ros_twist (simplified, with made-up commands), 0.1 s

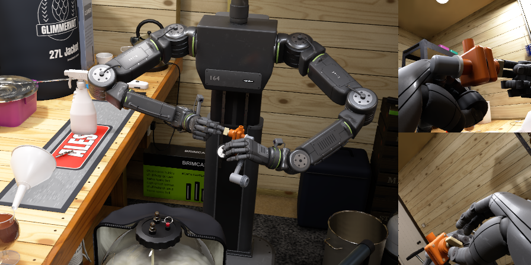R 455 -1 1093, 34 94 -3, 89 -31 34, 25, tips 13 21 104, 20 58 106, 5 58 105, -8 34 55, -18 32 50. L 508 28 1051, -5 -94 -32, -50 31 -81, 14, tips 17 -24 105, 17 -51 106, 4 -50 104, -9 -47 101, -23 -47 92. Camera 1878 141 1762, -89 -13 -43, -16 99 3

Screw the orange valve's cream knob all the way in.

right_twist: {linear: {x: 0.009, y: 0.025, z: -0.003}, angular: {x: 0.00, y: 0.00, z: 0.00}}
right_gripper: {position: 0.025}
right_thumb: {thumb_x: 0.000, thumb_y: 0.000, thumb_z: 0.000}
right_index: {index_x: 0.000, index_y: 0.000, index_z: 0.000}
right_middle: {middle_x: 0.000, middle_y: 0.000, middle_z: 0.000}
right_ring: {ring_x: 0.000, ring_y: 0.000, ring_z: 0.000}
right_little: {little_x: 0.000, little_y: 0.000, little_z: 0.000}
left_twist: {linear: {x: 0.000, y: 0.000, z: 0.000}, angular: {x: 0.00, y: 0.00, z: 0.00}}
left_gripper: {position: 0.001}
left_thumb: {thumb_x: 0.000, thumb_y: 0.000, thumb_z: 0.000}
left_index: {index_x: 0.000, index_y: 0.000, index_z: 0.000}
left_middle: {middle_x: 0.000, middle_y: 0.000, middle_z: 0.000}
left_ring: {ring_x: 0.000, ring_y: 0.000, ring_z: 0.000}
left_little: {little_x: 0.000, little_y: 0.000, little_z: 0.000}
